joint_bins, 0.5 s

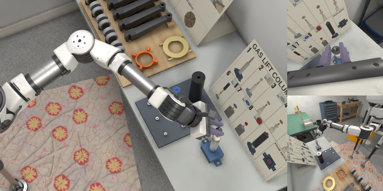R joints -8 102 91 87 114 58 -53, 830 -426 222, 59 -43 -69, -59 -81 0, 23. Torso joints 599. Base. Camera 285 -809 1682, 25 38 -89, 82 -57 -1

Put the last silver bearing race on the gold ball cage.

128 128 128 128 128 128 128 82 128 128 128 128
